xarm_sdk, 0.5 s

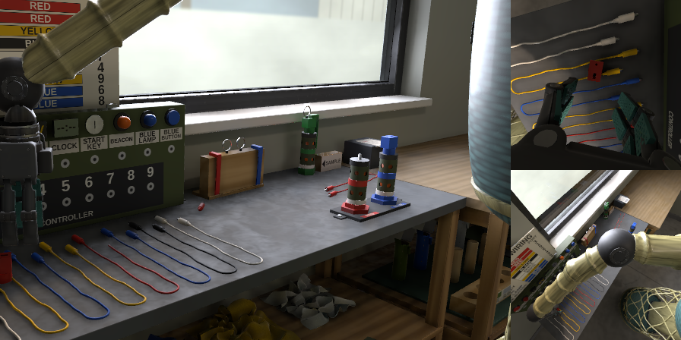R 808 264 86, -1 0 -100, 75 -66 0, 70. Base. Camera 5 784 423, 54 -80 -24, -82 -57 5
arm.set_servo_cartesian([808.3, 264.3, 85.6, -179.8, 0.4, 49.0])
arm.set_gripper_position(534)
base.move(0.0, 0.0, 0.0)

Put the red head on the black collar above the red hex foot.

arm.set_servo_cartesian([821.9, 300.0, 79.3, -180.1, -0.1, 55.8])
base.move(0.0, 0.1, 0.0)
